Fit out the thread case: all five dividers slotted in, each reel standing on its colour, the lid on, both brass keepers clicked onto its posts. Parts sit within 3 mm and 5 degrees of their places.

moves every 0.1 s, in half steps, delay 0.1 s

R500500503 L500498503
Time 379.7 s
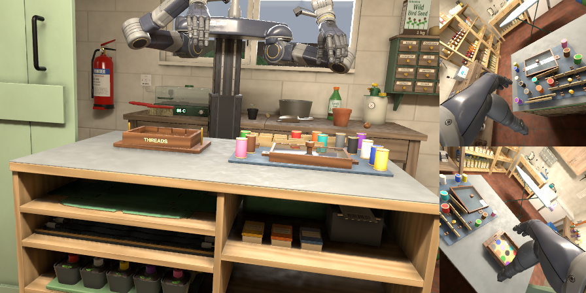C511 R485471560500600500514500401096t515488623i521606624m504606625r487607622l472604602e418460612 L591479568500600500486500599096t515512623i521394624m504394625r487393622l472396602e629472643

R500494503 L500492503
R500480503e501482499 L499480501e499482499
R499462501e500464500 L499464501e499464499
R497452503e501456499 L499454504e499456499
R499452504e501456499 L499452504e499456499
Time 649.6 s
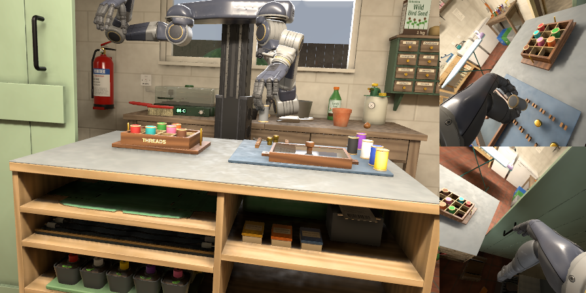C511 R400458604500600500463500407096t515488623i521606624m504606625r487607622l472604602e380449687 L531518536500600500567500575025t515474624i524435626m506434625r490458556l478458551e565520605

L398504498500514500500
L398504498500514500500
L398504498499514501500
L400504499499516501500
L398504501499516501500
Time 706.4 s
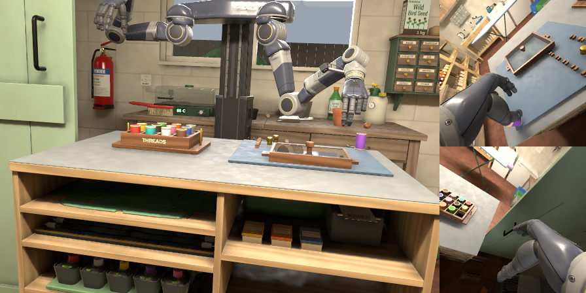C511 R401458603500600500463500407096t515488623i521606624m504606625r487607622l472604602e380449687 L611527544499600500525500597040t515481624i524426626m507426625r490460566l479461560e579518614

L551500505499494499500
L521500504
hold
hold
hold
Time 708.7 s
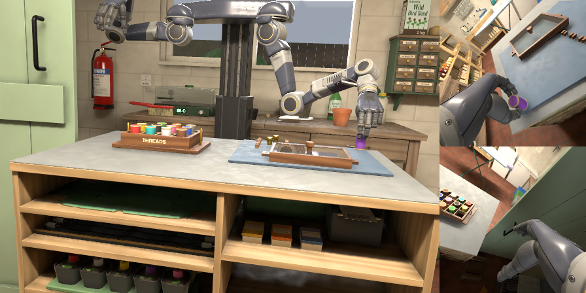C511 R401458604500600500463500407096t515488623i521606624m504606625r487607622l472604602e380449687 L619537544500600500521500598030t515476624i524432626m507431625r490460566l479461560e578519616

Lt500501500i500504500m500505500
Lt500497499i500502499m500501499
Lt501491498i499503499m500501499r500499498l500500498
Lt501486497i499504499m499503499r500500497l501500497
Lm499504498r500500497
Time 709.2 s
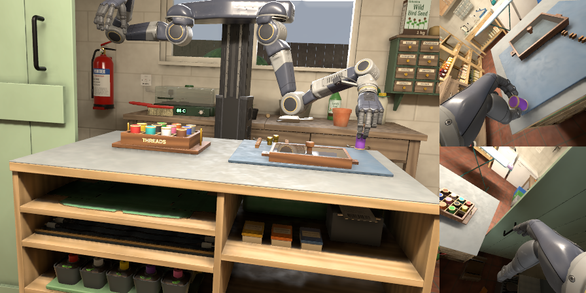C511 R401458604500600500463500407096t515488623i521606624m504606625r487607622l472604602e380449687 L619537544500600500521500598026t515475624i524434626m507433625r490460565l479461559e578519616

Li499507498m500506498r500500497l501499497
Li499508498r500500497
Lr500500497l500500498
Li499507498r500500497l500500498
hold
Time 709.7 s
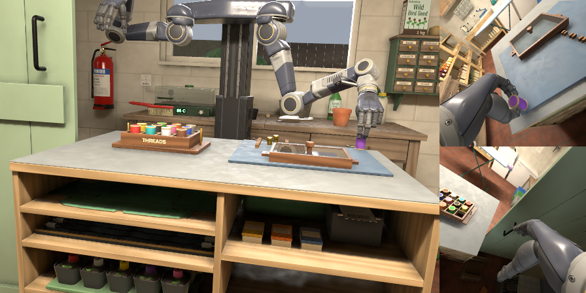C511 R401458604500600500463500407096t515488623i521606624m504606625r487607622l472604602e380449687 L619537544500600500521500598025t515474624i524435626m507433625r490460560l479460554e578519616

L501492501r500499497l500499498
L501466501
L499434501
L496410501r499499499l500499499
L484402502
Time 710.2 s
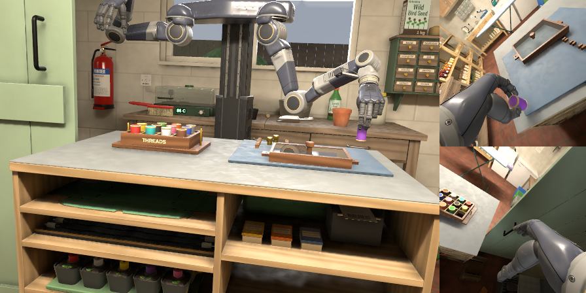C511 R401458603500600500463500407096t515488623i521606624m504606625r487607622l472604602e380449687 L619525544500600500521500598025t515474624i524435626m507433625r490459557l479459552e582516612

L451428502500506500500
L415464501500512500500r500498499
L395488501501514501500
L390500501501514501500
L393504501499514501500
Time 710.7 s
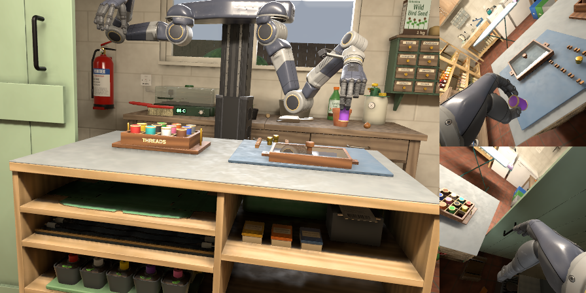C511 R401458603500600500463500407096t515488623i521606624m504606625r487607622l472604602e380449687 L597515544500600500530500595025t515474624i524435626m507433625r490457556l478459551e577518611

L393504501499514501500e466518517
L393502501501514501500
L393502501501514501500
L393504501500514500500
L393504501499514501500
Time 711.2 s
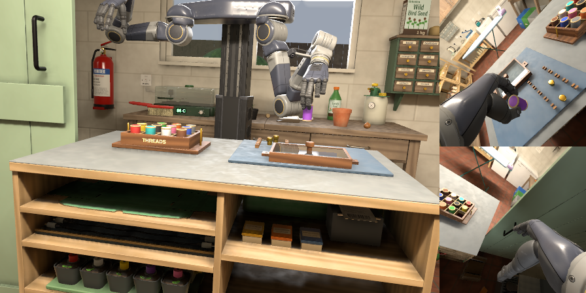C511 R401458604500600500463500407096t515488623i521606624m504606625r487607622l472604602e380449687 L567516544501600500543500591025t515474624i524435626m507433625r490457556l478459551e568522614

L393504501499514501500
L393504501500514500500
L393502501500514500500
L394502499500514503500
L394502499500514503500
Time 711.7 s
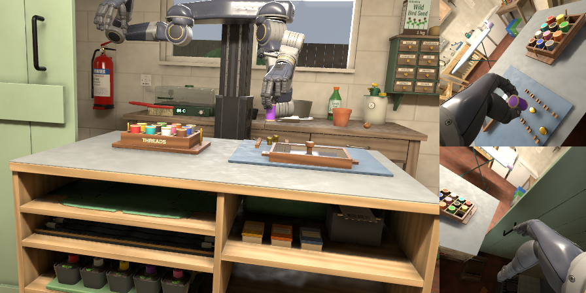C511 R400458604500600500463500407096t515488623i521606624m504606625r487607622l472604602e380449687 L537517543500600500554500584025t515474624i524435626m507433625r490457556l478459551e563523613

L393504501500514500500
L393504501499514501500
L394502499499514501500e493488465
L394502499500514500500e490486456
L394502499499514501500e483484452
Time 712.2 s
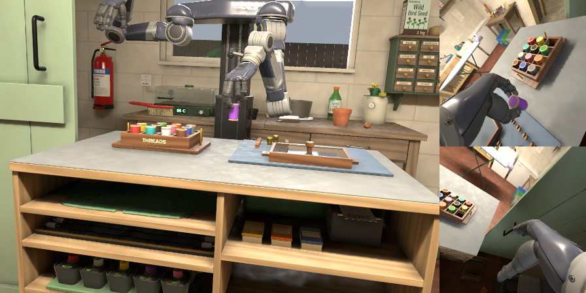C511 R400458604500600500463500407096t515488623i521606624m504606625r487607622l472604602e380449687 L504518543501600500566499575025t515474624i524435626m507433625r490457556l478459551e560520604

L393504501499514501500
L394502499499514501500
L394502499500514503500
L394502499500514503500
L394502499499514501500
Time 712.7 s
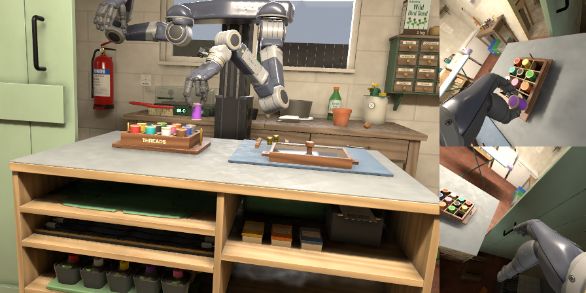C511 R400458604500600500463500407096t515488623i521606624m504606625r487607622l472604602e380449687 L477520542500600500575500567025t515474624i524435626m507433625r490457556l478459551e550514591

L394502499499512501500
L394502499499512501500
L397502499499514501500
L414500499500512503500
L436500499500508503500
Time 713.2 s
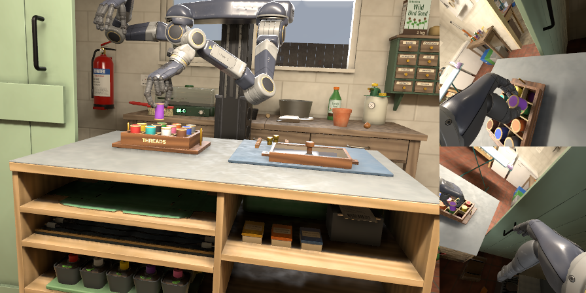C511 R400458604500600500463500407096t515488623i521606624m504606625r487607622l472604602e380449687 L446521542500600500582500557025t515474624i524435626m507433625r490457556l478459551e535504581

L467500499
L492498500499502501500
hold
hold
L504498501501500501500
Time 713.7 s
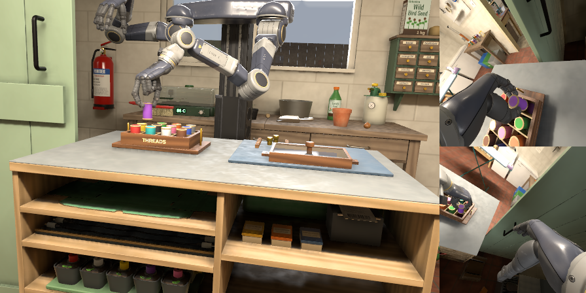C511 R400458604500600500463500407096t515488623i521606624m504606625r487607622l472604602e380449687 L444521542500600499583500555025t515474624i524435626m507433625r490457556l478459551e532503581

hold
L504514501
L506538500e511510506
L506556500
L504560499
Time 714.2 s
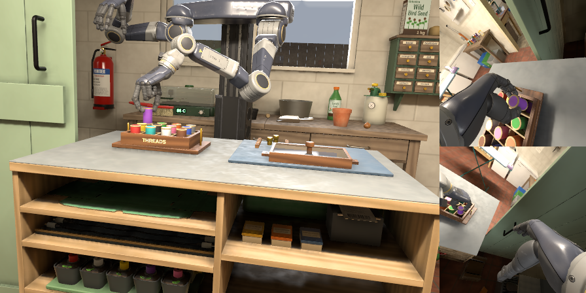C511 R400458604500600500463500407096t515488623i521606624m504606625r487607622l472604602e380449687 L444530541500600500583500555025t515474624i524435626m507433625r490457556l478459551e534505582

L503550500
L503532503
L503516503
hold
L503500500
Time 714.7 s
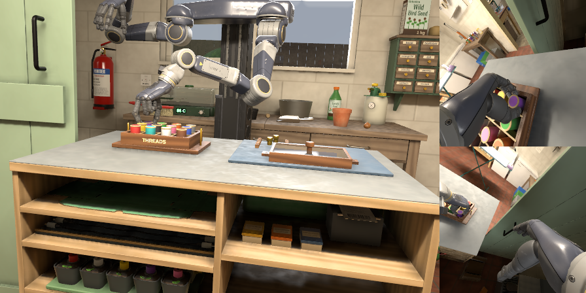C511 R400458604500600500463500407096t515488623i521606624m504606625r487607622l472604602e380449687 L444536541500600500583500555025t515474624i524435625m507433625r490457556l478459551e535507585

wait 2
Lt501494499i499503499m500503499
L503500503t500499500i500500501m500501500
Lt500501500i500499500m500498500
Lt500503500i500497500m500497500
Lt500504500i500496499m500496500
Lt500505500i500492500m500495500r500501502l500501502
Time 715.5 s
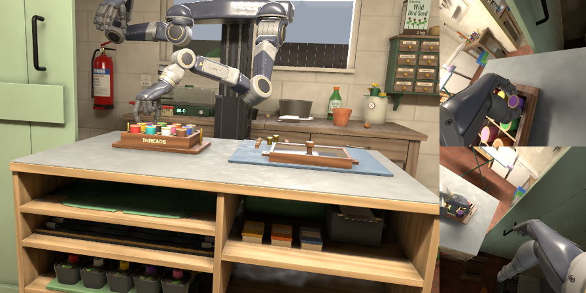C511 R400458604500600500463500407096t515488623i521606624m504606625r487607622l472604602e380449687 L444536541500600500583500555030t515477624i524432626m507431625r490457556l478459551e535508585

Lt500503500i500494500r500503503l500501504
Lt500501500r500501505l500501503
Lr500501503l501501505
Ll501501504
L503482500r500501505l501501504
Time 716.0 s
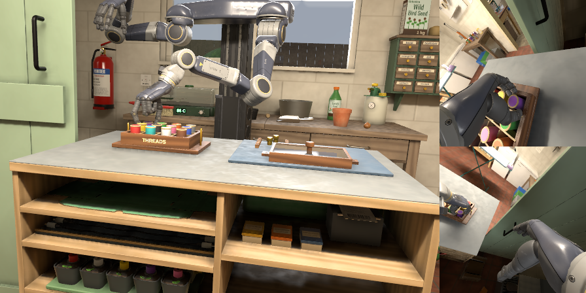C511 R400458604500600500463500407096t515488623i521606624m504606625r487607622l472604602e380449687 L444536541500600500583500555039t515480624i524426626m507426625r490459561l478461557e535508585

L504452499
L521438493500496500500t500497500i499502500m500501500r500500504
L554444483500492500500t500493499i499504499m499503499r500499500l500500499
L579462471500486500500t500498500i500502500m500501500r500500501l500499500
L595484467500484500500t500495499i500503499m500503499r500500499l500500499
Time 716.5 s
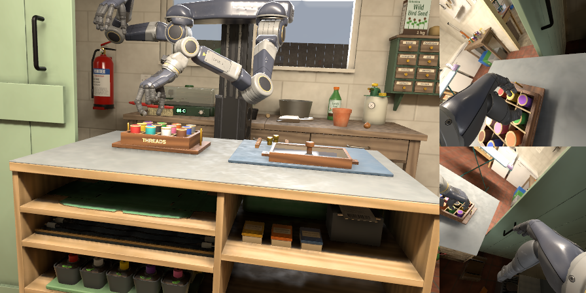C511 R400458604500600500463500407096t515488623i521606624m504606625r487607622l472604602e380449687 L451524539499600500581501559033t515476624i523429625m506428625r490459565l479461559e539507583

L599500465500482500500t500502500i500500501m500500501r500500501l500500501
L599504465500482500500e550516515
L597504464501482499500r500500501
L597502464501482499500
L599502465500482500500
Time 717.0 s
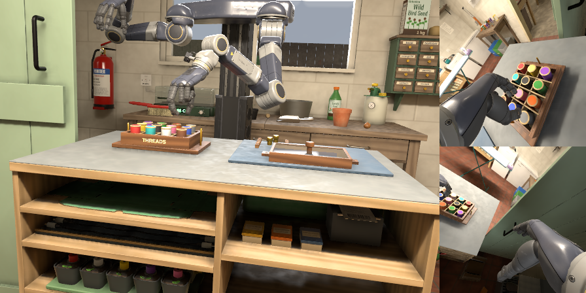C511 R400458604500600500463500407096t515488623i521606624m504606625r487607622l472604602e380449687 L480524528499600500568500573034t515477624i524429626m506428626r490460566l478461560e551512588

L599502465500482500500
L597504464500482500500i500500499
L597504464500484500500
L597504464501482499500
L599502465501482499500
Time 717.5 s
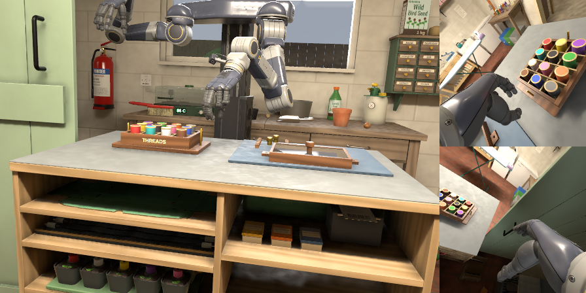C511 R400458604500600500463500407096t515488623i521606624m504606625r487607622l472604602e380449687 L506525518499600500555500584034t515478624i524429625m506428626r490460566l478461560e559515593

L599502465499482499500
L597502464499482499500
L597504464500482500500e528494497
L597502464500482500500
L597502464500482500500
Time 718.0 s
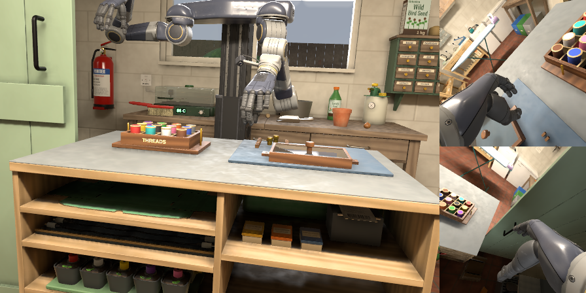C511 R400458604500600500463500407096t515488623i521606624m504606625r487607622l472604602e380449687 L530526509499600500542500591034t515478624i524429625m506428626r490460566l478461560e566514594

L597502464500482500500
L599502465499482499500
L597502467499482499500
L586502470500484500500
L571500474500488500500
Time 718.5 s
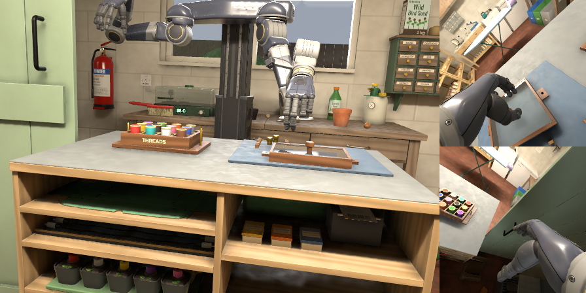C511 R401458604500600500463500407096t515488623i521606624m504606625r487607622l472604602e380449687 L557527499499600500526500597034t515478624i524429625m506428626r490460566l478461560e572511591

L547500484499492499500
L521500496
hold
hold
L499498501500500500500
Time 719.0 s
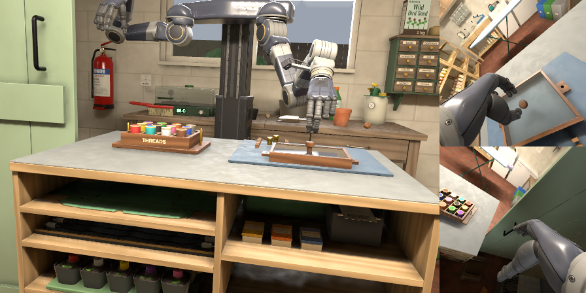C511 R401458604500600500463500407096t515488623i521606624m504606625r487607622l472604602e380449687 L565528496500600500521500598034t515478624i524429625m506428626r490460566l478461560e573510590

hold
hold
L500522503
L500544503
L500550503
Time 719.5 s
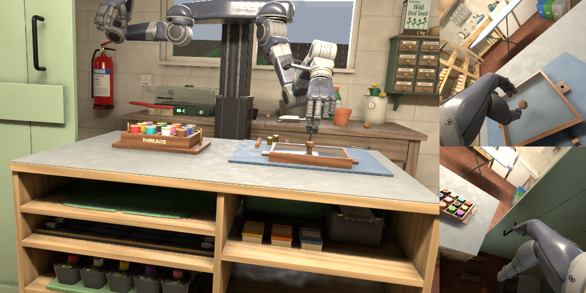C511 R401458604500600500463500407096t515488623i521606624m504606625r487607622l472604602e380449687 L565531496500600500521500598034t515478624i524429625m506428626r490460566l478461560e572511592

L501542501
L501526504
hold
L501498501
Lt500497500i500503500m500505499
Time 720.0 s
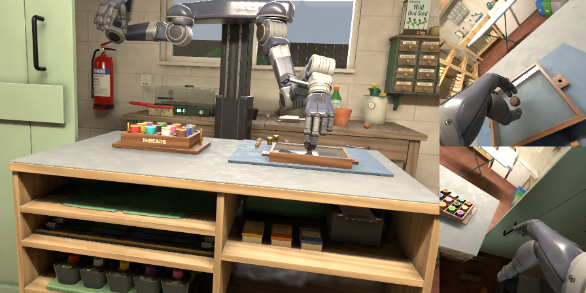C511 R401458604500600500463500407096t515488623i521606624m504606625r487607622l472604602e380449687 L565538496500600500521500598034t515478624i524429625m506428626r490460566l478461560e571513594

Lt500496500i500504500
Li500504500m500505500
Lt500497500i500504500m500504500
Lt500497500i500504500m500504500
Li500504500m500505500
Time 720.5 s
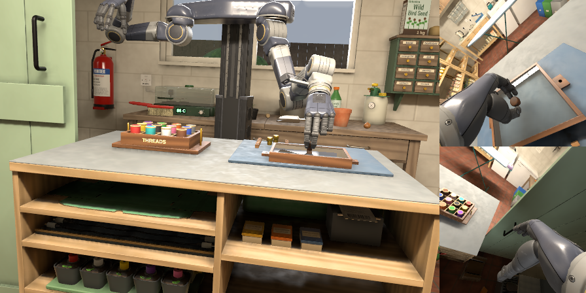C511 R401458604500600500463500407096t515488623i521606624m504606625r487607622l472604602e380449687 L565538496500600500521500598023t515473624i524435625m506436625r490460566l478461560e571512593

Lt500497500i500504500m500504500
Lt500497500i500504500m500504500
Lt500499500i500504500m500499500
Lt500498499i500501499m500502499
Lt501491498i499503499m500505498r500500498l501500498
Lt501488497i499504498m500507497r500500497
Li499505499m500506498r500500497l501500497
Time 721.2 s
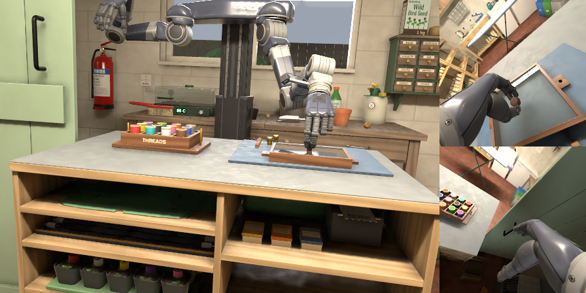C511 R401458604500600500463500407096t515488623i521606624m504606625r487607622l472604602e380449687 L565538496500600500521500598016t515470624i524438625m506439625r490460564l479461558e571512593

Li499506499r500500497
Lm499506498r500500497l501500497
Lr500500497
Lr500500497l500500498
L501494501m500506498r500500497l500500498
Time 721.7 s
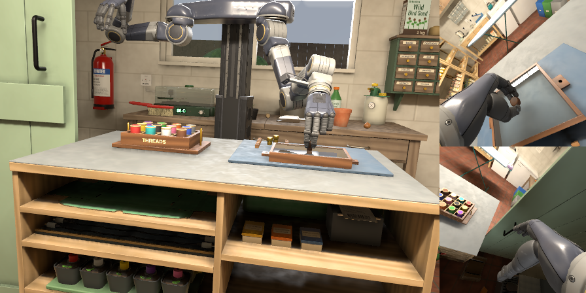C511 R401458604500600500463500407096t515488623i521606624m504606625r487607622l472604602e380449687 L565538495500600500521500598016t515470624i523439626m506439625r490460560l479461555e571512593

L501468501e511490489
L501436501r500499498l500499498e517480480
L500410503t501487496i499506497m500506497
L489402506t501486496i499507497m500507497
L458424514t501484495m500508496r499499499l500499499
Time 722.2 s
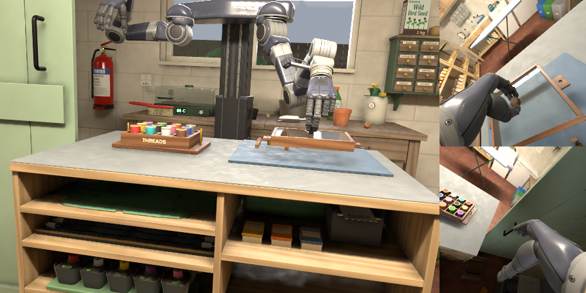C511 R401457604500600500463500407096t515488623i521606624m504606625r487607622l472604602e380449687 L563519496500600500521500598016t515470624i523439625m506439625r491459557l479460552e574508588

L424456523
L405484530r499499499l500499499
L401498532r500498499
L401504532500498500500
L401504532
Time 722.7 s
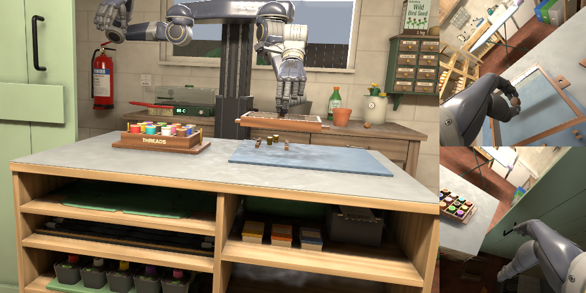C511 R400458603500600500463500407096t515488623i521606624m504606625r487607622l472604602e380449687 L537517504500600500520500598015t515470624i524439625m506439625r490457556l478459551e567510588

L400504530
L400504530e472502495
L401504532
L403504530
L401504532
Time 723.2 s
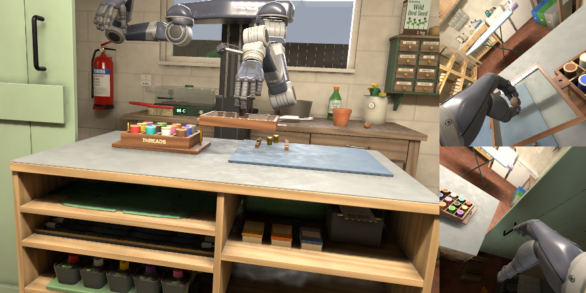C511 R400458604500600500463500407096t515488623i521606624m504606625r487607622l472604602e380449687 L512518511500600500520500598015t515470624i524439625m506439625r490457556l478459551e557511587

L401502532499500501500
L401502532
L403504530
L403504530499498499500
L403504530e452478481
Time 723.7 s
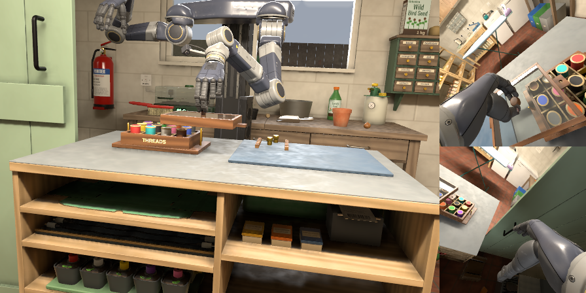C511 R400458604500600500463500407096t515488623i521606624m504606625r487607622l472604602e380449687 L481520520500600499519501598015t515470624i524439625m506439625r490457556l478459551e545509584

L403502530499500501500
L407502529
L421502526
L441500520
L469498512
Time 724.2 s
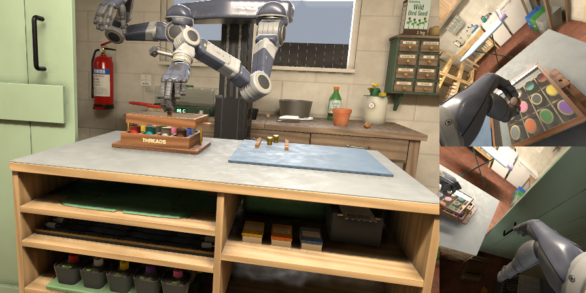C511 R400458604500600500463500407096t515488623i521606624m504606625r487607622l472604602e380449687 L460521526500600499519501598015t515470624i524439625m506439625r490457556l478459551e532503581

hold
hold
hold
hold
hold
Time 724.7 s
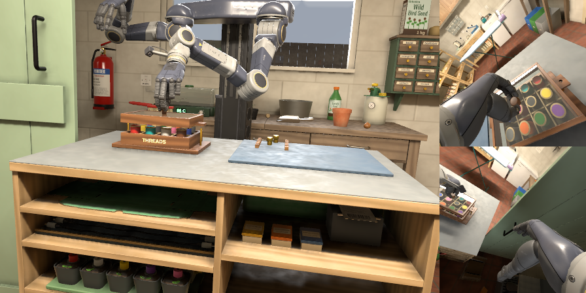C511 R400458604500600500463500407096t515488623i521606624m504606625r487607622l472604602e380449687 L459521526500600499519501598015t515470624i524439625m506439625r490457556l478459551e531503581

hold
L504498501
hold
hold
hold
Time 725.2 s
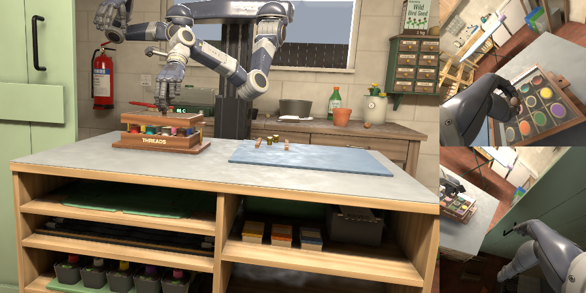C511 R400458604500600500463500407096t515488623i521606624m504606625r487607622l472604602e380449687 L459521526500600499519501598015t515470624i524439625m506439625r490457556l478459551e531503581

hold
L501502501499498499500
L501506501
L503508503
L504508501
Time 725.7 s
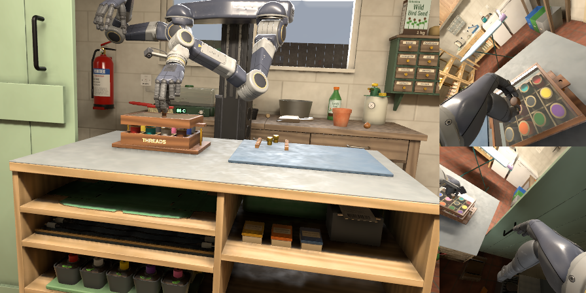C511 R400458604500600500463500407096t515488623i521606624m504606625r487607622l472604602e380449687 L459523526500600498518502598015t515470624i524439625m506439625r490457556l478459551e531503582

L504510501
L504510501
L503504500497500500500
hold
hold
